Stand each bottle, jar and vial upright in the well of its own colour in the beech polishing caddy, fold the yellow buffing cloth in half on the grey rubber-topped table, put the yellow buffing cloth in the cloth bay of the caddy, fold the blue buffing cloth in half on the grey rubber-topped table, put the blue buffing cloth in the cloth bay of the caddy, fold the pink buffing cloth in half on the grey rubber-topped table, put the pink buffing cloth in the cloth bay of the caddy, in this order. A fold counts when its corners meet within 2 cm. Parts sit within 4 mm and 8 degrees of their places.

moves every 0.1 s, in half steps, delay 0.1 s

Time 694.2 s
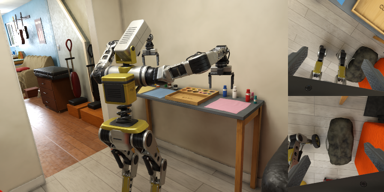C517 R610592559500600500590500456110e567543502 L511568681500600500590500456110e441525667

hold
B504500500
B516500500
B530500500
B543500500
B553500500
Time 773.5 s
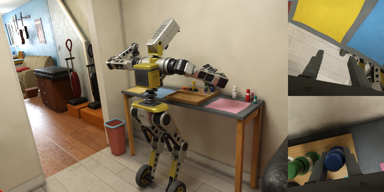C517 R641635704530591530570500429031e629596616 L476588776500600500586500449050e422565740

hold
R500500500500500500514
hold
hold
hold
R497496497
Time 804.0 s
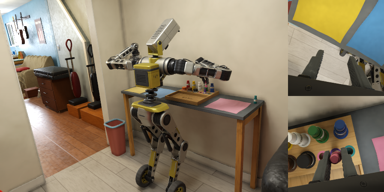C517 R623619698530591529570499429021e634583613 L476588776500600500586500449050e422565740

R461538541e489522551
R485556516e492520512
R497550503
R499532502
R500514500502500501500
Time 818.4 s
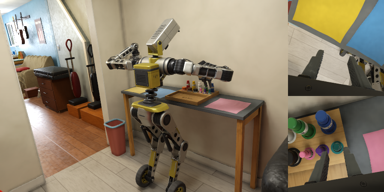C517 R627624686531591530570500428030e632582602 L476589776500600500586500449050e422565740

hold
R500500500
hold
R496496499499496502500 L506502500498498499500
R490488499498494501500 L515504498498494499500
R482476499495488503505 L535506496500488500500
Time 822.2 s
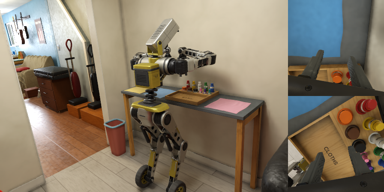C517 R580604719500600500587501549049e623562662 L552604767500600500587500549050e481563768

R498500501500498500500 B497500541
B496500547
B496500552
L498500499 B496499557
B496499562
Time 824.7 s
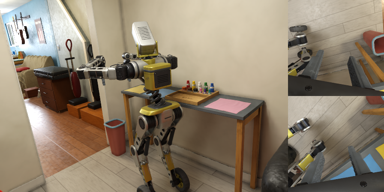C517 R458603716500600500472501596049e523562744 L404604700500600500472500596050e386563632

B496499547
B497500541
B498500535
L499500502 B498500529
R501500502 B498500523
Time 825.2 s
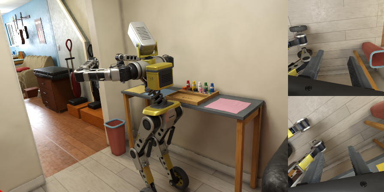C517 R446603704500600500456501590049e505562743 L395604680500600500456500590050e390563609

B499500517
L501500502500502500500 B499500510
B501500504
R502500501 B506500500
B515500500
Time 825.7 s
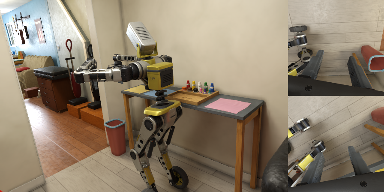C517 R443603700500600500451500587049e499562742 L394603673500600500452500588050e392563602

B526500500
B536500500
B545500500
B552500500
B558500500
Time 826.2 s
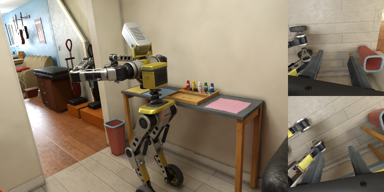C517 R431603711500600500451500587049e488562753 L382603684500600500452500588050e380563613

B562500500
B564500500
B565500500
B565500500
B563500500
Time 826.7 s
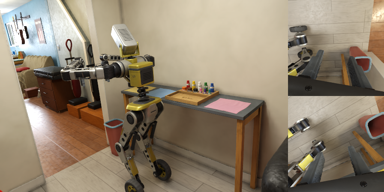C517 R406603735500600500451501587049e463562777 L357603708500600500452500588050e355563637

B559500500
B553500500
B546500500
B538500500
B529500500
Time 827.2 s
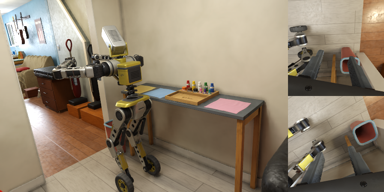C517 R383604756500600499451501587049e440562798 L334604729501600500452500588050e332563658

B519500500
B509500500
B502500497
B499500491
B500500483
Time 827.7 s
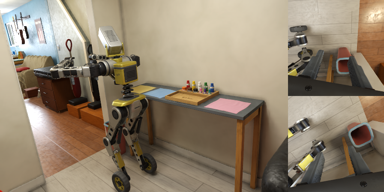C517 R376604763500600499452501587049e433562805 L327604736501600500452500588050e325563665

B500500475
B501500468
R502500501 L502500501 B501500460
R502500501500502500500 B500500453
B500500447
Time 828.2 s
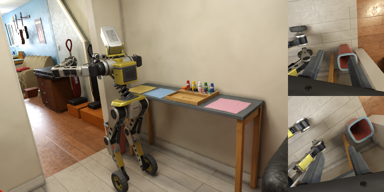C517 R384603770500600500461500592049e445562806 L332603748500600500462500592050e323563678

B500500442
R499500502 L499500502 B500500437
B500500432
B500500427
B500500424
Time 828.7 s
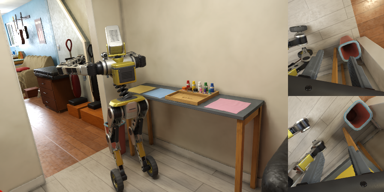C517 R403603782500600499484501599049e471562803 L348604773501600500484500599050e322563707

B500500422
B500500420
B500500419
L502500501 B500500419
B500500420
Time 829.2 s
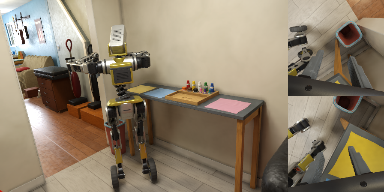C517 R432603791500600499515501599049e503562791 L377604800500600500515500599050e332563744

B500500421
B500500424
B500500427
B500500430
B500500434
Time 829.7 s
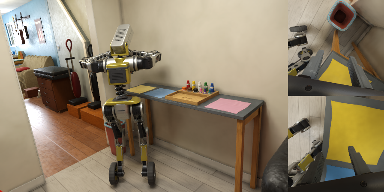C517 R462603791500600500544501590049e529562769 L411604816500600500543500590050e352563776

L498500499 B500500439
B500500445
B500500452
B500500459
R498500499 B500500465
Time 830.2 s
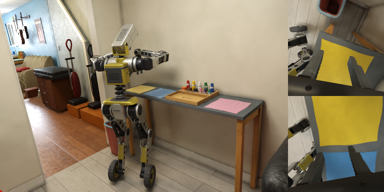C517 R483603786500600500563501578049e544562749 L439604821500600500563500578050e373563795

L498500499 B500500472
B500500480
B500500488
L498500499
hold
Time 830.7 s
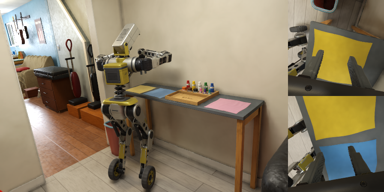C517 R492603782500600500570501571049e549562739 L451604821500600500570500572050e383563802

hold
hold
R502502501 L502502501
R507510506 L507510506
R514520515 L514520515
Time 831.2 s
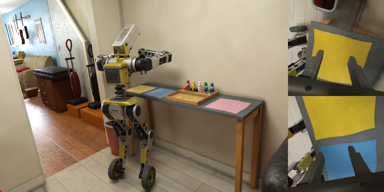C517 R492604782500600500570500571049e549562739 L451604821500600500570500572050e383563802

R528536527 L526536526
R537552538 L537552538499502502500
R545564545499502502500 L547564545
R551570548 L552570551
R552572551 L551572553500500500500
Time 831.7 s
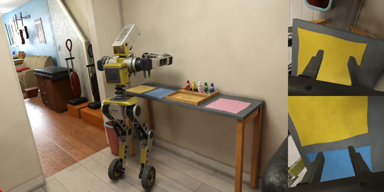C517 R501617791499600499571502571049e550568738 L461617830499600499570501571050e393567804

R550572550500500500500 L552574551499502502500
R548574549 L550574550
R545576545500502500500 L547574547
R528572531e484524506 L532574532
R514566517 L516568515
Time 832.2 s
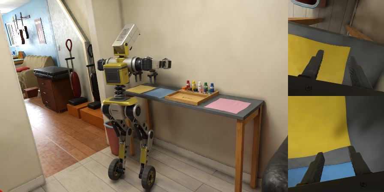C517 R515638804498600498571503570049e547577740 L474638843498600498571503570050e415575803

R504548507 L506548508
R501530502 L501530502500500500500
R500518500 L500518500
R498512499 L500514500
R499506502 L500508500
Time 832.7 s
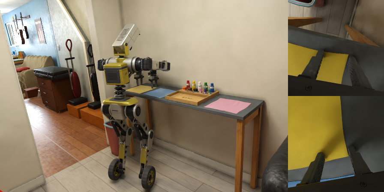C517 R516648805499600498571502570049e544582740 L476648845498600498571503570050e422581800

hold
R500502500499500502500
hold
hold
R498502499500500500494 L498504499500500500495
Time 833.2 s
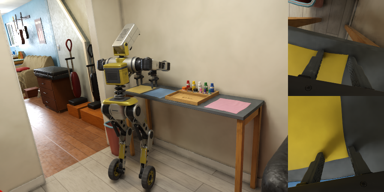C517 R516648805498600498571503570049e544583740 L476648845498600498571503570050e422581800

R497502497500500500490 L497504497500500500490
R495502496 L495504494
R495502496500500500494 L495504496500500500493
R495502494 L495504494
R497504497500500500496 L495504496500500500496
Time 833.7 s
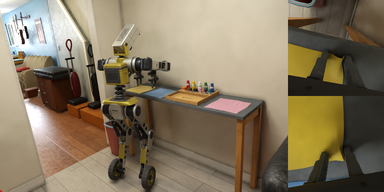C517 R515648804498600498571503570033e544583740 L475648844498600499571502570032e420581801

R495504494 L493504494
R495504494500500500495 L495504494500500500495
R495504494 L495504494
R495504496 L495504496
L495504496498500501500
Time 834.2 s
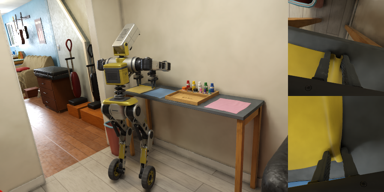C517 R514648803498600499571502570023e545583739 L474648843498600499571502570023e418581801

hold
hold
R497504497500500500495 L497504497500500500495
R495504494500500500490 L495504494500500500490
R497504495 L495504496
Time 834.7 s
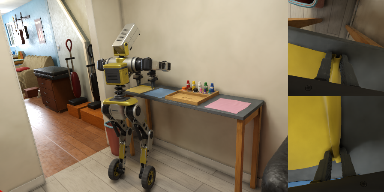C517 R513648803498600499571502570014e545583739 L473648842498600499571502570013e417581801

R497504497498500501493 L495504496498500501493
R495504494498500501493 L493504494499500502494
R495504494500500500500 L495504494500500500500
R493504494 L493504494
R493504494 L493504494
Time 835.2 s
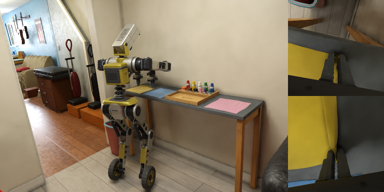C517 R512648802498600499571502570007e546583739 L472648841498600499572502570009e415581802

L495504496
hold
hold
R497496495 L495496496
R495488494500500500500 L493488494
R493478494 L493478494501500498500
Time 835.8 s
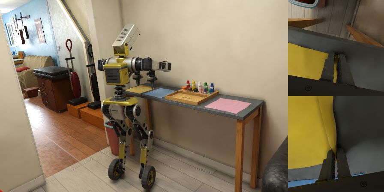C517 R512648801498600499571502570004e546583739 L471648840498600498572503570009e413581802

R492474493503500497495 L493474494503500497500
R490472491 L490472491503498497500
R489470486504500495500 L487470486504500495500
R484468483506500493500 L482468482506500495500
R479468479506500493500 L479468479506500493500
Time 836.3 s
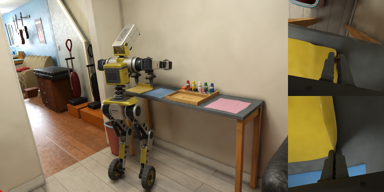C517 R509640798502600502571497570002e548580738 L469640838502600502571498570009e405578803

R476470476509500492500e509480496 L476470476509500492500
R475474472509500490500e506476500 L472474473509500490500
R472478469509500490500e504484499 L470478468509500490500
R468482466509500490500 L468482466509500490500
R466488465512500489500 L466488465510500488500
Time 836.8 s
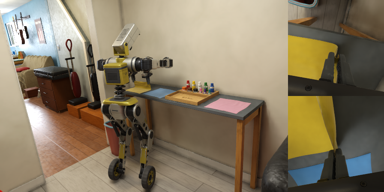C517 R501633790510599510570485570002e550575737 L461632830510599511571485569009e388575803

R465494465512500487500 L465494465512500489500
R464500467512500489500 L465502465512500489500
R466508467510500488500 L466508465510500488500
R468514468509500490500 L470514468509500490500
R471518471509500490500 L471518471509500492500
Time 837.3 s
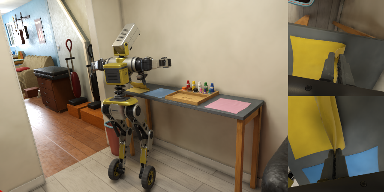C517 R492632781521595521568470567002e547575740 L452632820522595522568470567008e370575797

R476522474509500492500 L474524474507500492495
R480526477507500492500 L480526477507500492500
R483528480506500493500 L482526482506500493500
R486526485504500495500 L485526487506500495500
R489526488503500497500 L488526490
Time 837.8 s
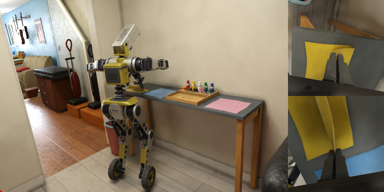C517 R486639775528592528565460565002e541579743 L445639814528592528565460564002e360577790

R492524491503500497500 L492526491502500499500
R495522494 L495522494
R497518497 L495516496501500498500
R499510498 L496510499
hold
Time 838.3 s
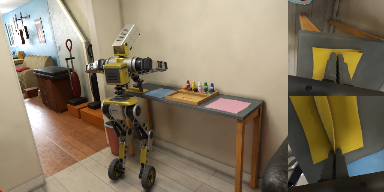C517 R484645773530591529565458564002e538583744 L444645812530591529565458564002e357579788

R500500500
L500500500
R500500500501500498514 L500500500500500500514
R500498500 L500498500
R500496500502500501528 L500496500500500500519
R500494500e501488502 L500494500
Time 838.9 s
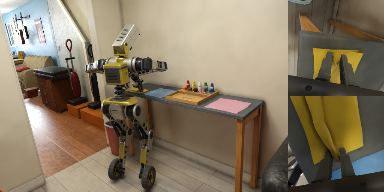C517 R484645773530591530564458564029e537583744 L444645812530591529565458564029e357579787

R498494499500500500510e499490504 L498494499502500501510
R497494497 L499492498
R497492495 L497490497500500500500
R495484494 L495484494
R492474493 L492476491
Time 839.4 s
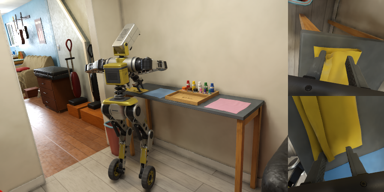C517 R483642772530591530564458564040e537581745 L443642812530591530565458564040e356578787

R489458488498500501500e498472508 L489458488498500501500
R487446488494500505500e499450510 L489446488494500505500
R499454498491500510500e513454500 L501456498490500512500
R510470509485500514500e529482486 L512472510485500516500
R518480518482500518500e535496479 L520480516482500518500
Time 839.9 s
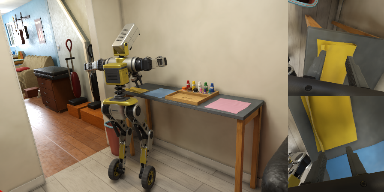C517 R482631771525594525566465566040e538573746 L441631810525594525567465566040e355574787

R516484517482500518500e535496479 L520482518482500518500
R516484515482500518500 L520482516482500518500e556490535
R518482516482500518500 L520482516482500518500e553484532
R518482516482500518500 L518484516483500516500e552486528
R514484517485500516500 L518484516485500516500e551494523
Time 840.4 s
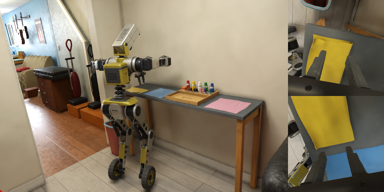C517 R486626775508599508571488570040e547572740 L447626815508599508571489570040e370572797

R511486514488500511500 L513486512488500513500
R508492507492500506500 L508492507493500508500
R503498503497500503500 L503496503497500503500
hold
R500500500
